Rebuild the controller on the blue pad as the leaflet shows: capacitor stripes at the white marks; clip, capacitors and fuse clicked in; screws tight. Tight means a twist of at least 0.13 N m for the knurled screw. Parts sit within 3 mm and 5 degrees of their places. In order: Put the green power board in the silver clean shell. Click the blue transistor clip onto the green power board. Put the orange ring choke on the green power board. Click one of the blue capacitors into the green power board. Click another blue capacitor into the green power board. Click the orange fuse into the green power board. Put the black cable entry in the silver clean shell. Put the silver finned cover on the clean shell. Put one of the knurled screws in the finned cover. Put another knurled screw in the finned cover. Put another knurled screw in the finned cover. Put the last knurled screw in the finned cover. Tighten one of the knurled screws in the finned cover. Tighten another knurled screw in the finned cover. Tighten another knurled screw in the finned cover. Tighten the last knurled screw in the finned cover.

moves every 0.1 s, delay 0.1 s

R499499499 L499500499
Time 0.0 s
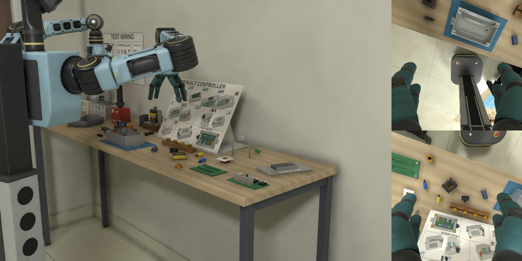C512 R472551657500600500415500553112t519434631i519566631m481566631r481434631e487508582 L395535719500600500585500447112t519566631i519434631m481434631r481566631e320492707

R499497499 L499497499
R499492499e500492501 L499492499e501493500
R499484499e500484501 L499483499e501484500
R499475499e500476502 L499475499e501477500
R499468499e500472502 L498468499e502473500
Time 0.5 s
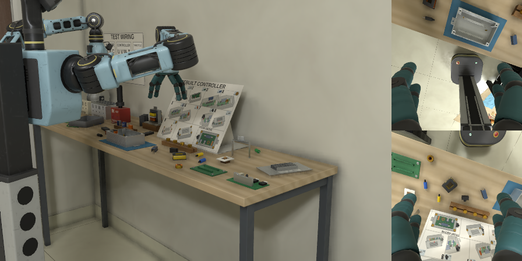C512 R472549657500600500415500553112t519434631i519566631m481566631r481434631e487506582 L395534719500600500585500447112t519566631i519434631m481434631r481566631e320490707

R499467499e500471502 L498467499e502472500
R499469500e500471502 L499470499e502472500
R499471500e500472502 L499472500e502472500
R499472500e500472502 L499472500e501472500
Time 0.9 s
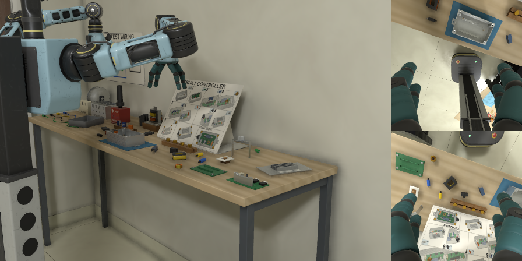C512 R472538656500600500415500553112t519434631i519566631m481566631r481434631e487496582 L395522719500600500585500447112t519566631i519434631m481434631r481566631e320481707

R499472499e500472501 L499472499e501472500
R498472499e500472501 L499471499e501473500
R498472499e500473501 L499472499e501474500
R499476499e500475501 L499476499e501475501
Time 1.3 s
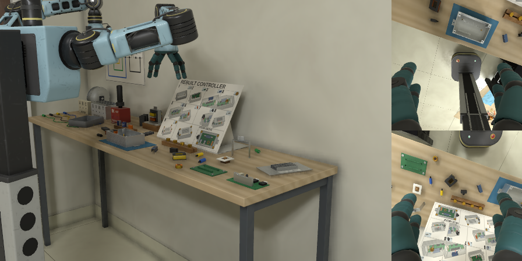C512 R472529657500600500415500553112t519434631i519566631m481566631r481434631e487487583 L395513719500600500585500447112t519566631i519434631m481434631r481566631e320472707

R499484499e501480501 L499484499e500480501
hold
hold
hold
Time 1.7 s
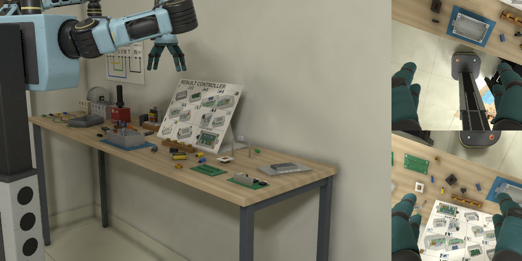C512 R472523656500600500415500553112t519434631i519566631m481566631r481434631e487480582 L395507719500600500585500447112t519566631i519434631m481434631r481566631e320464707

hold
R504503494500504500500t500506500i500494500m500494500r500506500
R510510486499510501500t500512500i500488500m500488500r500512500
R521522474499518501500t500512500
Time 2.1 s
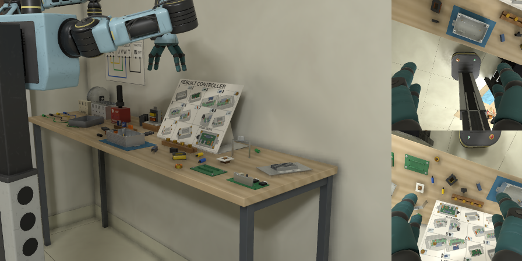C512 R473523656500600500417500555109t519437631i519563631m481563631r481437631e487480582 L395507719500600500585500447112t519566631i519434631m481434631r481566631e320464707

R531531463498526502500t500511500i500489500m500489500r500511500
R539539455497532502500t500511500i500489500m500489500r500511500
R542543451496536502500t500511500i500489500m500489500r500511500
R543544449495537501500t500511500i500489500m500489500r500511500
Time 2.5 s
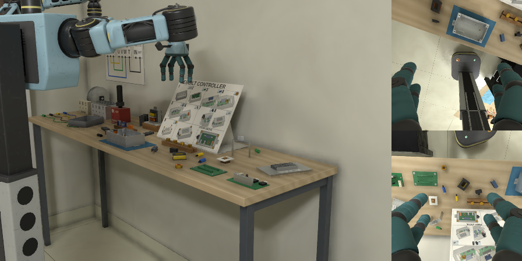C512 R481532646497600499433499574084t519451631i519551632m481551632r481449632e487487571 L395507719500600500585500447112t519566631i519434631m481434631r481566631e320464707

R544545448495538501500t500511500i500490500m500490500r500510500 L498500500
R544545448495538501500t500511500i500489500m500489500r500511500
R544545448495538500500t500512500i500489500m500489500r500511500
R544545447494538500500t500510500i500489500m500489500r500511500
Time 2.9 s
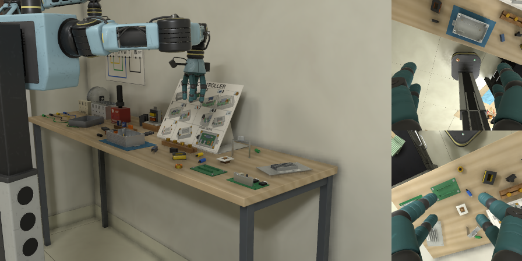C512 R498549627493600495476503597055t519466632i519537632m481537632r481463632e484494556 L395507719500600500585500447112t519566631i519434631m481434631r481566631e320464707

R545545447493538500500t500506499i500490499m500490499r500510499
R545545447493538499500t500504499i500494499m500494499r500506499
R545545448493537499500t500503499i500496499m500496499r500504499
R545545448493537498500t500509498i500488497m500488497r500512497
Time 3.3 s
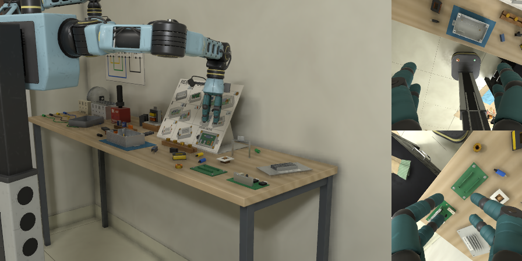C512 R513565609489599492519510598036t519475631i519527631m481527631r481473631e480498549 L395507719500600500585500447112t519566631i519434631m481434631r481566631e320464707

R544545448492537498500t500503500i500495499m500495499r500505499
R544544449492537498500t500507498i500487497m500487497r500513497
R542543452492535497500t500495502i500504502m500504502r500496502
R535539461493528497500t500495501
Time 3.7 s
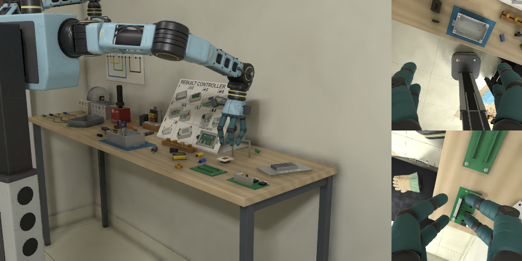C512 R528580592484598489558518580021t519481629i519518629m481518629r481482629e481498551 L395507719500600500585500447112t519566631i519434631m481434631r481566631e320464707

R526534471495521497500r500492502
R515525483497512497500
R507517492i500502500m500502500
R501509498500502498500
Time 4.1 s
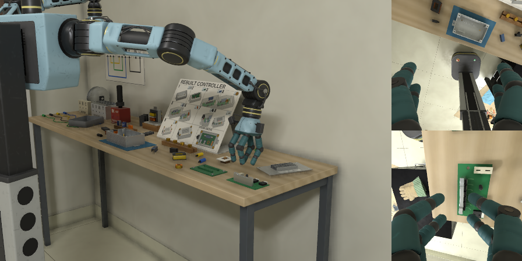C512 R536591582483598487575521563033t519475631i519524631m481524631r481475631e485501559 L395507719500600500585500447112t519566631i519434631m481434631r481566631e320464707

hold
hold
hold
hold
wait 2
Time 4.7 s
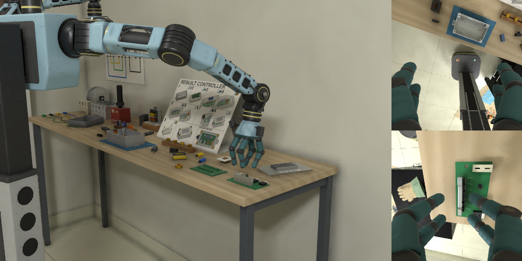C512 R537593582484598487576520562034t519475631i519525631m481525631r481475631e485501560 L395507719500600500585500447112t519566631i519434631m481434631r481566631e320464707

R498498500
hold
R498498500
R498498500
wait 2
R498502500t500505500i500495500m500495500r500505500
R498505500
R498511500499500500500t500501500i500499500m500499500r500501500
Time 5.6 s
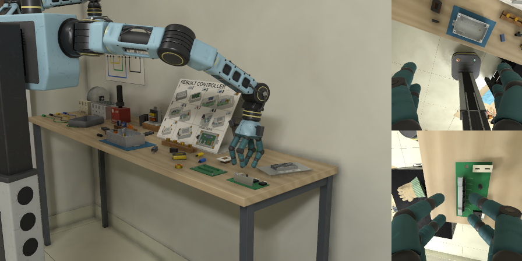C512 R536593582484598487576520562032t519476631i519524631m481524631r481475631e485501560 L395507719500600500585500447112t519566631i519434631m481434631r481566631e320464707

R498515500t500507498i500488497m500488497r500512497
R498518500t500501500i500498500m500498500r500502500
R498519501500499500500t500507499i500489497m500489497r500511497
R498517500t500498501i500504501m500504501r500496501
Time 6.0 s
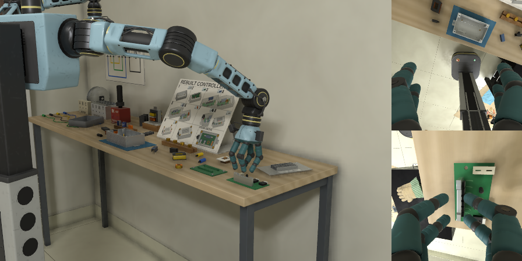C512 R536598583484598486575521562018t519482630i519516630m481516630r481483630e486503563 L395507719500600500585500447112t519566631i519434631m481434631r481566631e320464707

R499514500r500496501
R499510500
R499506500
R499503500
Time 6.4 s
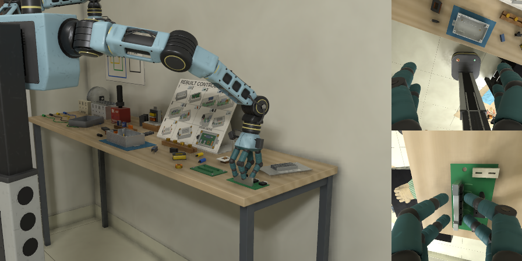C512 R536603583483598486575521563022t519481631i519519631m481519631r481481631e486506566 L395507719500600500585500447112t519566631i519434631m481434631r481566631e320464707

hold
hold
hold
Rt500505500i500495500m500495500r500505500
hold
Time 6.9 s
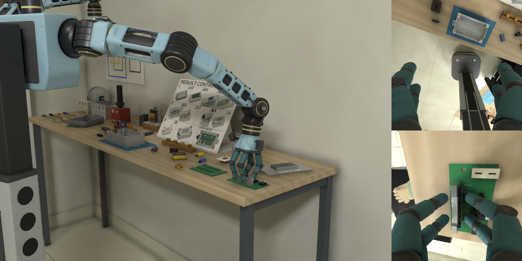C512 R536604583484598486575521563024t519480631i519520631m481520631r481480631e486506567 L395507719500600500585500447112t519566631i519434631m481434631r481566631e320464707

Rr500505500
Rt500505500i500495500m500495500r500505500
Rt500505500i500495500m500495500r500505500
Ri500495500m500495500r500505500
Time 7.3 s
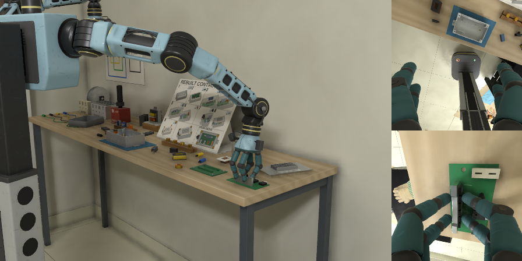C512 R536604583484598486575521563014t519485631i519515631m481515631r481485631e486506567 L395507719500600500585500447112t519566631i519434631m481434631r481566631e320464707

Rt500501499i500498499m500498499r500502499
R498499500t500505498i500492497m500493497r500507497
Rt500509496i500486494m500487494r500513494
Rt500511495i500483492m500484492r500516492
Ri500484493m500484493
R498497500r500515493
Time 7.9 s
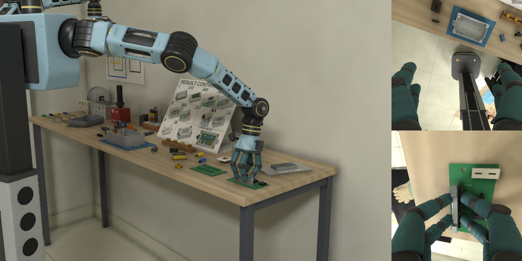C512 R536604583484598487575521563008t519488631i519513631m481512631r481488631e486506567 L395507719500600500585500447112t519566631i519434631m481434631r481566631e320464707

R498494500t500509496
R499488499
R498481500
R493472504501495500500
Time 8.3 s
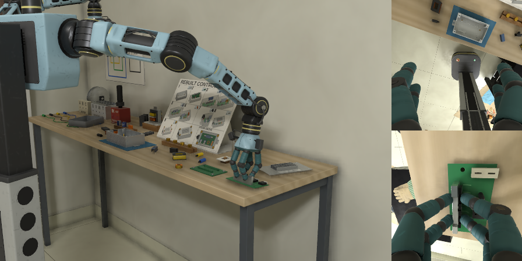C512 R536604583484598486575521563008t519489630i519513631m481512631r481488630e486506566 L395507719500600500585500447112t519566631i519434631m481434631r481566631e320464707

R485465510503489500500
R470463520506477501500
R457464530508465501500
R446467539509455501500
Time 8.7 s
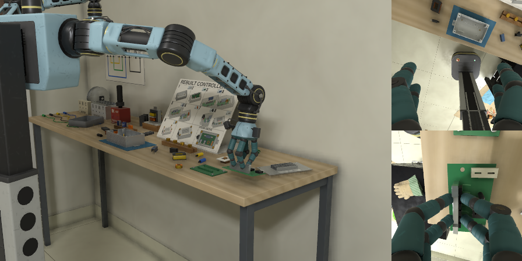C512 R534595585485598487570520569008t519489630i519513631m481512631r481489630e484501557 L395507719500600500585500447112t519566631i519434631m481434631r481566631e320464707

R439471544510449500500
R435477547510445500500
R433483548510443499500
R432489549509442499500
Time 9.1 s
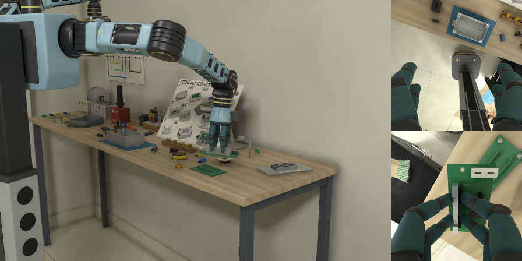C512 R514584600492599492520510598008t519489630i519513631m481513631r481489630e478498547 L395507719500600500585500447112t519566631i519434631m481434631r481566631e320464707

R431494550508442498500
R430497550507442497500
R430499550506441497500t500508497i500483492r500513495
R430499550505441496500e519505538
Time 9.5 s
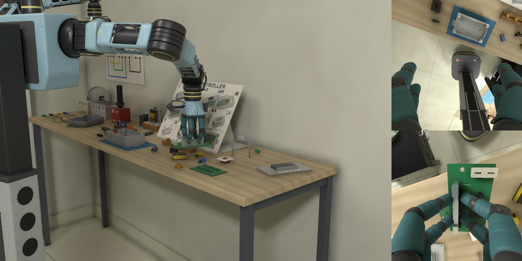C512 R493581617499600497455502589007t519489630i519513631m481513631r481489630e479498548 L395507719500600500585500447112t519566631i519434631m481434631r481566631e320464707

R430499550504441495500e522502550
R430498550503442493500e520503562
R431497549502442492500e518501571
R431496548501442491500e512501580
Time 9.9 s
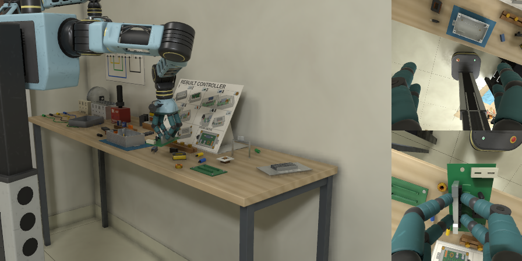C512 R470581634506600503409504541008t519489630i519513631m481512631r481489630e486499563 L395507719500600500585500447112t519566631i519434631m481434631r481566631e320464707

R431495548500442491500e504500587
R433494547499444490500e494498591
R437494544499448490500
R449494536499458492500
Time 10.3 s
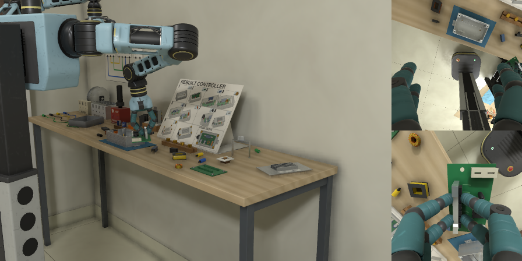C512 R449580651513599509404515477008t519489630i519513631m481512631r481489630e489500591 L395507719500600500585500447112t519566631i519434631m481434631r481566631e320464707

R462496525499469494500
R478497514499482497500
hold
hold
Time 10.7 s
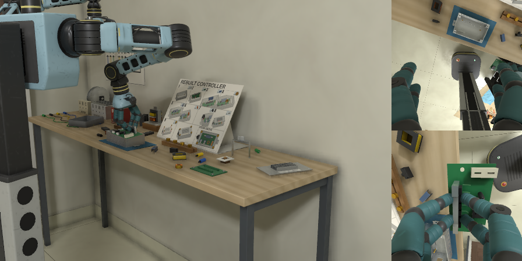C512 R434579661517598513423521440008t519489630i519513631m481512631r481489630e483499611 L394507719500600500585500447112t519566631i519434631m481434631r481566631e320464707

hold
hold
hold
hold
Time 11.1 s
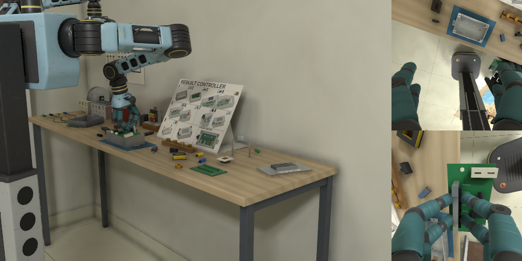C512 R434579661516598513424521438008t519489630i519513631m481512631r481489630e483499612 L395507719500600500585500447112t519566631i519434631m481434631r481566631e320464707

hold
R500500499
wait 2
B502502500
B509508501
B519517502
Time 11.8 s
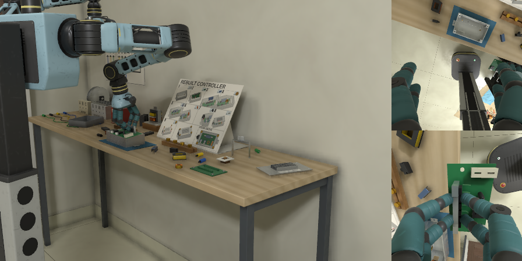C512 R434579662516598513424521438008t519489630i519513631m481512631r481489630e483499612 L395507719500600500585500447112t519566631i519434631m481434631r481566631e320464708

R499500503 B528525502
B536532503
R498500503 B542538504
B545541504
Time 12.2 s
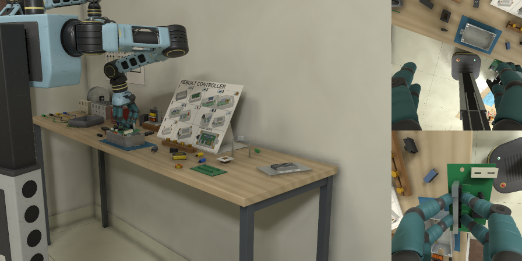C512 R431579680516598513425521438008t519489630i519513631m481512631r481489630e480499628 L391507737500600500585500447112t519566631i519434631m481434631r481566631e316464723

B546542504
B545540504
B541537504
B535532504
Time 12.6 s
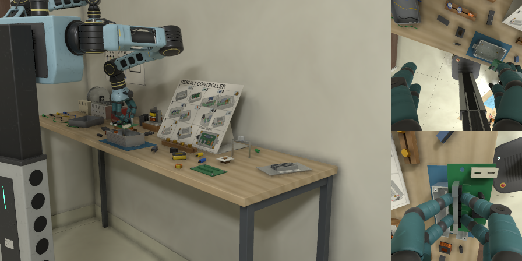C512 R425579708516598513425521437008t519489630i519513631m481512631r481489630e475499655 L384507765500600500586500449112t519566631i519434631m481434631r481566631e310464748

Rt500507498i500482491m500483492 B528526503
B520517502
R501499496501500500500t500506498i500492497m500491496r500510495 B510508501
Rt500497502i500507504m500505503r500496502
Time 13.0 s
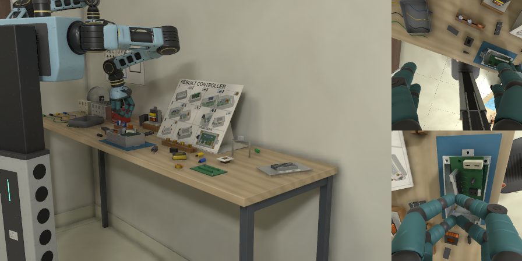C512 R421579723516598513426521436000t519492629i519504627m481505628r481494629e472499673 L380507780500600499586500449112t519566631i519434631m481434631r481566631e306464765

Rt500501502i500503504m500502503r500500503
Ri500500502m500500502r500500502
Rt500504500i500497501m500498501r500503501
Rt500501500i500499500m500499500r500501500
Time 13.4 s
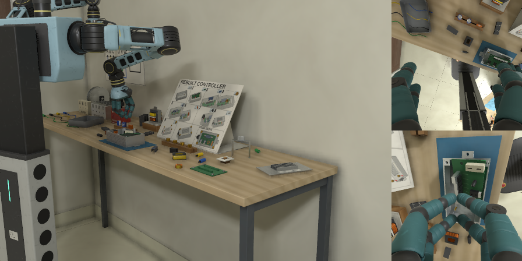C512 R422578722516598514426521436000t519492631i519508631m481508631r481492631e472499674 L381506778500600500586500449112t519566631i519434631m481434631r481566631e306464765

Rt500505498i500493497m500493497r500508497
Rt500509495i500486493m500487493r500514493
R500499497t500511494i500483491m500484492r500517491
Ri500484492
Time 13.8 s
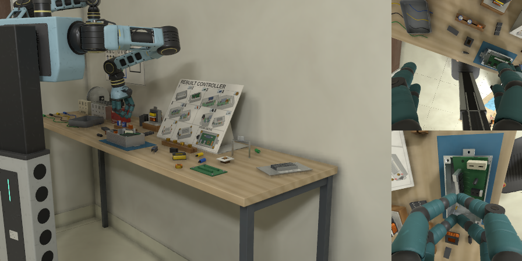C512 R421579723516598514426521436000t519495630i519506631m481506630r481495631e472499674 L380507779500600500586500449112t519566631i519434631m481434631r481566631e306464765

Ri500485492m500486493r500515492
Rt500508496r500514492
Ri500486492m500487493
Rr500513492
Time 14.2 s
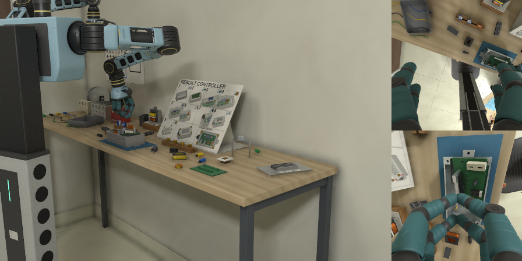C512 R422579723516598514426521436000t519495630i519506631m481506630r481495630e472499674 L380507779500600500586500449112t519566631i519434631m481434631r481566631e306464765

Rt500507495i500487492
Ri500488493m500488493r500512493
Rt500507496m500489493r500512493
Rt500507496i500489493
Rt500506497r500511493
Ri500490494m500490494
R500501500498500500500t500500498i500496496m500496496r500504496
R500504501495500500500t500489501i500509501m500509501r500491501
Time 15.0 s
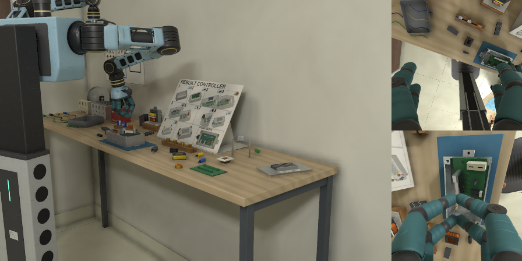C512 R422579723516598514426521436000t519494629i519505629m481506629r481495629e472499674 L380507779500600500586500449112t519566631i519434631m481434631r481566631e306464765

R501509502490500499500t500481502i500519502m500518502r500481502
R501513504486500498500i500520503m500519503r500481503
R501516506482500498500i500513502m500513502r500487502
R501518507479500498500t500498501i500505501m500505501r500495501
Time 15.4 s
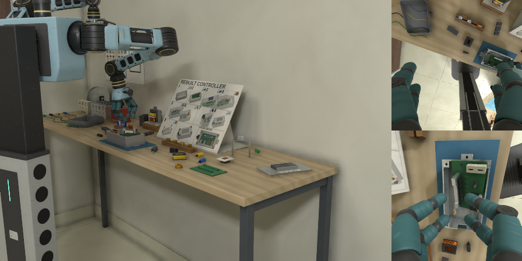C512 R422581723517598505426516435025t519478631i519519630m481519630r481481631e470500678 L380507779500600500586500449112t519566631i519434631m481434631r481566631e306464765

R501518507479500498500t500501500m500500501
R501517506480500498500t500502500i500499500m500499500r500501500
R500514504484500498500i500498500m500498500r500502500
R500510502489500499500t500502500
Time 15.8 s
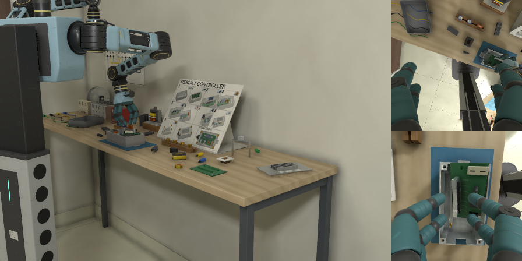C512 R423588726519596478426499433031t519477631i519524631m481524631r481476631e463504687 L380507779500600500586500449112t519566631i519434631m481434631r481566631e306464765

R500505501494500499500i500498500m500498500
Rr500501500
hold
Rr500501500
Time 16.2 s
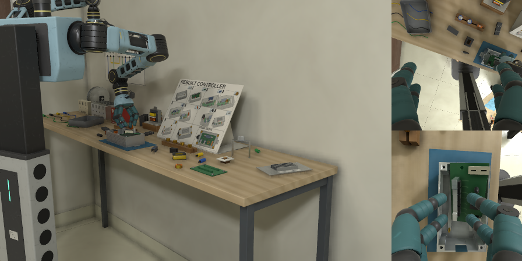C512 R423590726520594471426495433027t519478631i519522631m481522631r481478631e459506691 L380507779500600500586500449112t519566631i519434631m481434631r481566631e306464765

Rt500501500i500499500m500499500r500501500
hold
R500501498t500502500i500497499m500496499r500504499
R501503498t500506498i500490497m500490497r500510497
R502507497t500502500i500497499m500496499r500504499
R503511496t500499501i500501501m500502501r500498501
R503514495
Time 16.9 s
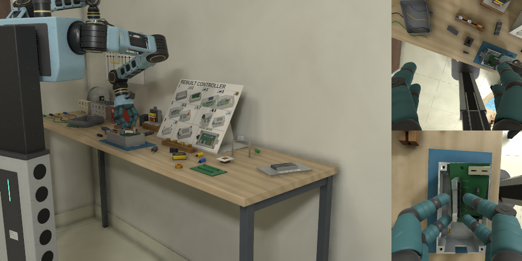C512 R423591726520594471426495433017t519483630i519516629m481515630r481485630e459507691 L380507779500600500586500449112t519566631i519434631m481434631r481566631e306464765

R503514494m500504501
R503512495
R502509496i500501500
R501506497
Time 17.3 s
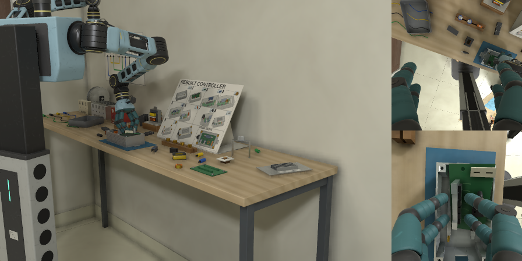C512 R424595725520594471426495433023t519480631i519519631m481519631r481481631e459509690 L380507779500600500586500449112t519566631i519434631m481434631r481566631e306464765

hold
hold
Rr500499500
hold
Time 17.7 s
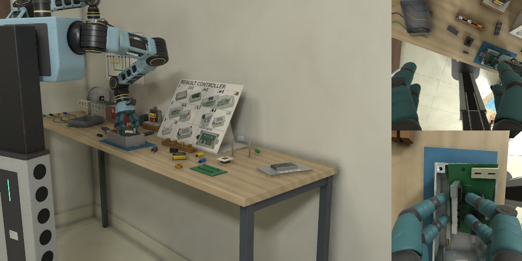C512 R425597724520594471426495433023t519480631i519520631m481520631r481481631e459510690 L380507779500600500586500449112t519566631i519434631m481434631r481566631e306464765

hold
Rt500506500i500495500m500495500r500505500
hold
Rt500506500i500495500m500495500r500505500
Rt500506500i500495500m500495500r500505500
Rt500506500i500495500m500495500r500505500
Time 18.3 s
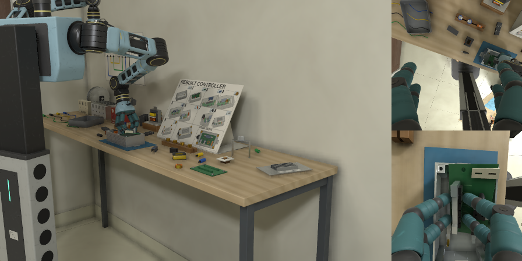C512 R425597724520594471426495433014t519486632i519515631m481516631r481485631e459510690 L380507779500600500586500449112t519566631i519434631m481434631r481566631e306464765

Rt500502499i500498500m500495500r500505500
Rt500504498i500496498m500496498r500504498
R500500499t500508496i500489495m500490495r500510495
Rt500512495i500484493m500485493r500515493
Ri500483493m500484493r500516493
R500498499
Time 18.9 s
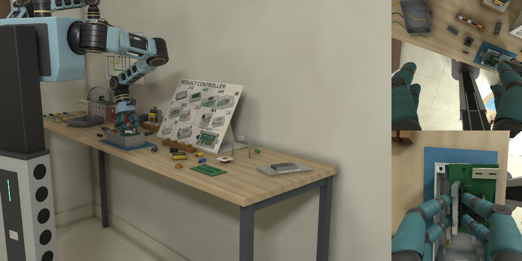C512 R425597724520594471426495433008t519489631i519513631m481513631r481488631e459510690 L380507779500600500586500449112t519566631i519434631m481434631r481566631e306464765

R500497499
R500495500501500500500
R501492500
R502490500504500501500
R502489500507500501500
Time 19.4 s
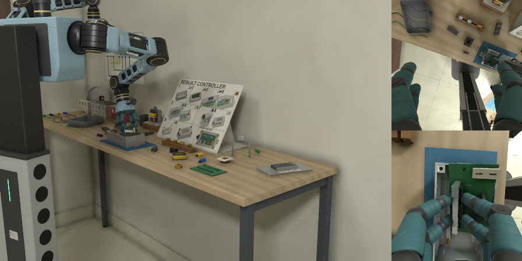C512 R425596724520594471426495433008t519490631i519513631m481512631r481488631e460510690 L380507779500600500586500449112t519566631i519434631m481434631r481566631e306464765

R501490500511500501500e512489489
R501490500515500501500e514488486
R501491500517501502500
R501491500519501502500
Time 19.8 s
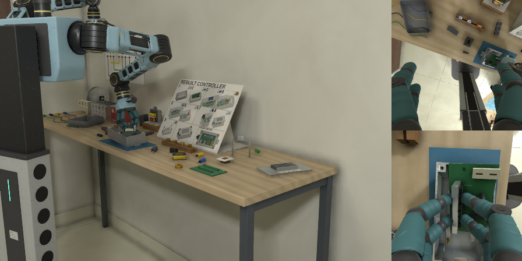C512 R425594725519596481426502433008t519489631i519513631m481512631r481488631e463506686 L380507779500600500586500449112t519566631i519434631m481434631r481566631e306464765

R501492499519500502500
R500492499518500502500
R500493499515500502500
R499494500512501502500
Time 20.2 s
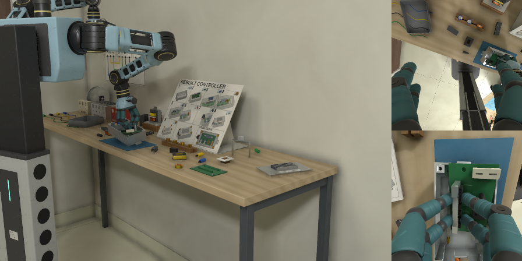C512 R426591725518598502426515435007t519489631i519513631m481512631r481489631e469504679 L380507779500600500586500449112t519566631i519434631m481434631r481566631e306464765

R499496500508500502500
R499498500505500501500
hold
hold
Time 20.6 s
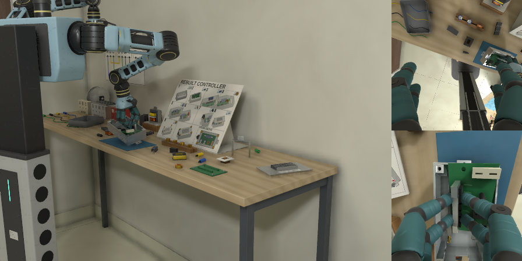C512 R426590726516598512425520437007t519489631i519513631m481513631r481489631e471504675 L380507779500600500586500449112t519566631i519434631m481434631r481566631e306464765

hold
R499498499499500500500
R499498499498500500500
R499498499496500500500
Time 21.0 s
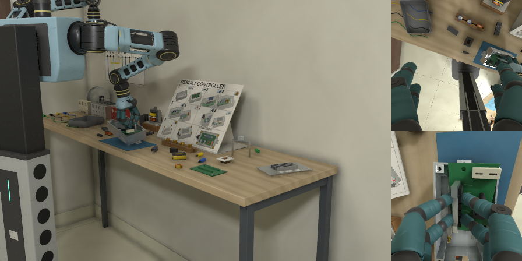C512 R426590726516598512425520437007t519489631i519513631m481513631r481489631e471504675 L380507779500600500586500449112t519566631i519434631m481434631r481566631e306464765

R499498499494500500500
R499500498492500499500
R498501498491500499500
R498503498490500499500
